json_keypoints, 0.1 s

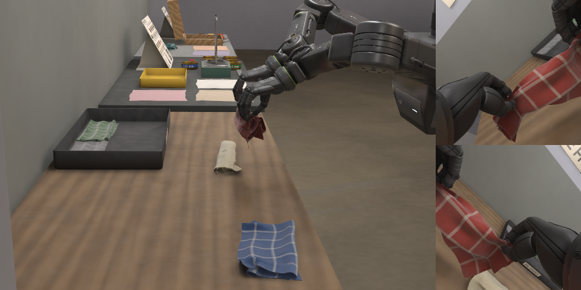R 551 -96 222, 30 -1 -96, 96 1 30, 0, tips 13 36 102, 18 49 105, 3 48 105, -11 45 103, -23 45 91. L 551 69 220, 29 -1 -96, -96 3 -29, 1, tips 14 -35 103, 18 -50 105, 4 -49 105, -11 -45 103, -23 -46 92. Base. Camera 698 1564 570, -4 -96 -27, -100 4 1
{"right": {"points": [515.4, -95.3, 336.3, 541.2, -96.0, 218.7, 560.4, -95.9, 224.7], "thumb": [12.8, 36.1, 102.4], "index": [17.7, 49.5, 105.0], "middle": [3.0, 48.1, 104.6], "ring": [-11.0, 45.0, 103.0], "little": [-22.6, 45.3, 91.5]}, "left": {"points": [516.2, 69.2, 335.1, 541.0, 68.9, 217.2, 561.5, 68.2, 223.5], "thumb": [14.4, -35.3, 102.5], "index": [18.4, -50.2, 105.3], "middle": [3.7, -48.6, 104.8], "ring": [-10.7, -45.2, 102.7], "little": [-23.2, -45.9, 92.1]}, "base": [0.0, 0.0, 0.000]}

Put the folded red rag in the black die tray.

{"right": {"points": [516.5, -97.7, 335.6, 542.3, -98.0, 218.0, 561.4, -97.9, 223.9], "thumb": [14.9, 49.9, 96.2], "index": [17.0, 38.5, 100.8], "middle": [3.3, 43.6, 102.6], "ring": [-10.8, 43.9, 102.6], "little": [-22.6, 45.2, 91.5]}, "left": {"points": [517.2, 67.0, 334.8, 542.7, 67.0, 217.1, 561.8, 66.4, 223.0], "thumb": [14.9, -48.9, 96.6], "index": [17.4, -39.1, 101.0], "middle": [3.9, -44.3, 102.6], "ring": [-10.4, -43.7, 102.0], "little": [-23.2, -46.4, 92.1]}, "base": [13.4, -27.8, -0.002]}
